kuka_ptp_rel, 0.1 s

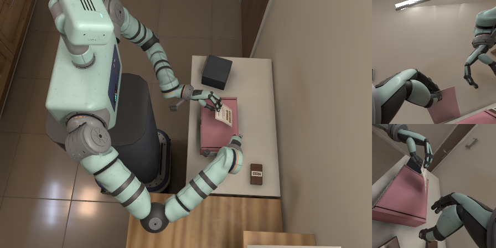R joints 43 48 -32 100 100 -82 3, 496 -164 158, 0 3 -100, 47 88 2, 50, tips 13 8 105, 18 71 106, 3 70 105. L joints 23 23 -56 119 111 64 -102, 444 -14 181, 71 -47 -52, -65 -14 -75, 0, tips 13 -34 103, 18 -42 104, 3 -45 104. Torso joints 307. Base. Camera 330 -521 1250, 0 38 -92, 100 2 1

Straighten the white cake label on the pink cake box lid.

R: GRIP(50.4)
L: PTP_REL {A1 -0.08, A2 -0.34, A3 -0.05, A4 -0.26, A5 -0.55, A6 0.01, A7 0.25}
